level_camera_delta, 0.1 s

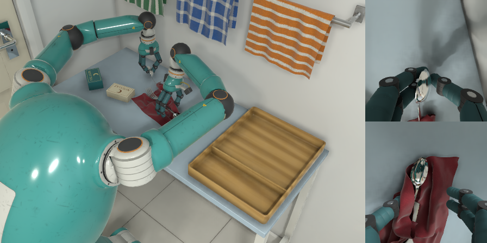R -47 937 1077, -20 96 -20, -62 -28 -74, 65, tips 0 -41 146, 12 40 147, -12 40 147. L -134 937 1340, 0 100 0, 92 0 40, 0, tips 0 13 145, 12 -5 146, -12 1 145. Base. Camera 966, 1 68 73, 100 -1 0

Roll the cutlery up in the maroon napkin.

R501512495495501501504t500496501i500500500m500500500 L497500506500499500500t500481491i500516492m500511494 B500500500
